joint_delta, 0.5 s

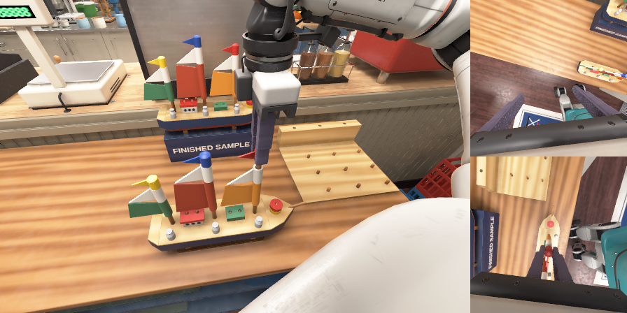R joints 119 57 -93 121 -65 101 -1, 348 -232 288, -1 -2 -100, -92 40 0, 20. L joints 151 30 -122 64 134 -116 29, 434 270 516, 0 0 -100, 0 -100 0, 128. Torso joints 363. Base. Head -32 44. Camera 140 -44 546, 61 -38 -69, -53 -85 0

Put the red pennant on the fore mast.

R480538495532475480490480 B500500500 E501500
